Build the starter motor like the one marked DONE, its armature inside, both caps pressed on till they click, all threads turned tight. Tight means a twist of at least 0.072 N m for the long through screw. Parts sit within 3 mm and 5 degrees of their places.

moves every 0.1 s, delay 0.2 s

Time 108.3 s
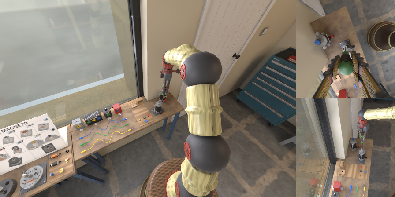C550 R530667416500600500493500400031e536555321

R499505498501560500500
R499505498501560500500
R500505498500560500500
R500505499500560501500
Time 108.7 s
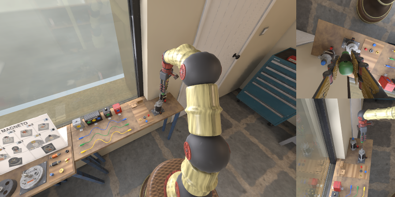C550 R530667416500600500419500441031e536554320

R500505499500561501500
R500505499500561501500
R500505499500560501500
R500505499500560501500
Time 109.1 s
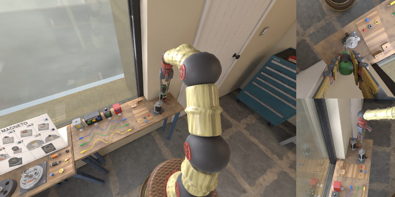C550 R529667417501600501403500524031e535555321

R500505499500560501500
R500505499500560501500
R500505499501560501500
R501505499501560501500
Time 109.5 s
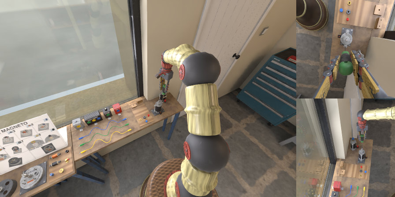C550 R529667417501600500456501590031e535555322

R502505499501561501500
R502505499501561501500
R502505499501560500500
R502505498501558500500
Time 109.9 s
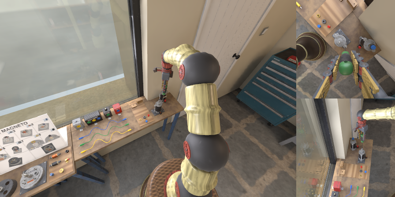C550 R530667418501600499541500591031e536556322

R502505498501548500500
R501505497501535500500
R501505498501520500500
hold
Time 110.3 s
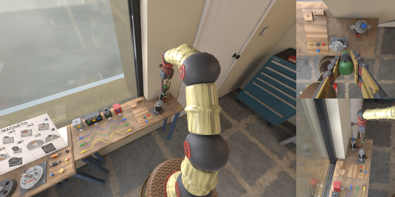C550 R530667418500600499592500539031e536556322

hold
hold
R500498498
R500493498500498500500
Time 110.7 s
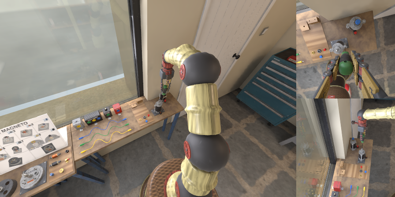C550 R530667418500600500596500528031e536556322

R500492498500488500500
R500493498500475500500
R500496498500460500500
R499498499500448500500
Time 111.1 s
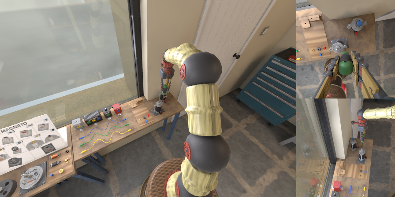C550 R530666417500600500589500545031e536555320

R499498499500442501500
R499499499500441501500
R499498498500441501500
R499498498500441500500
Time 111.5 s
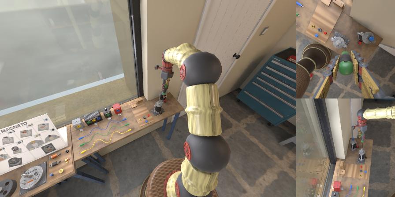C550 R530665417500600500529500596031e536555320

R499498498500440500500
R499498497500440500500
R500498497500441500500
R501498497500441500500
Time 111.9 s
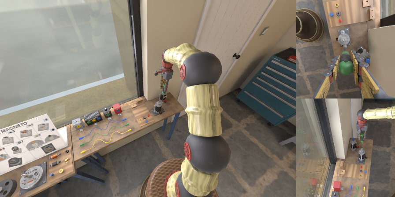C550 R529665416500600500445500584031e536554319

R501499497500440500500
R501499497500440501500
R501498497500441500500
R501498498500441500500
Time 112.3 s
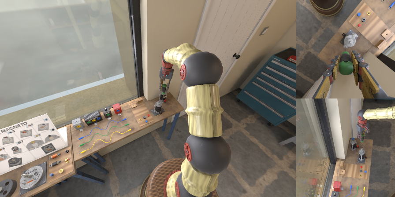C550 R529665416500600500401500512031e536554319

R501498498500441500500
R502498498500440500500
R502498498500440500500
R502498499500441500500
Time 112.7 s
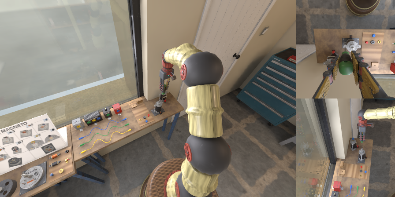C550 R530665415500600500427500432031e536554318

R502498500500441500500
R502498500500442500500
R502499499500452500500
R501499499500466500500
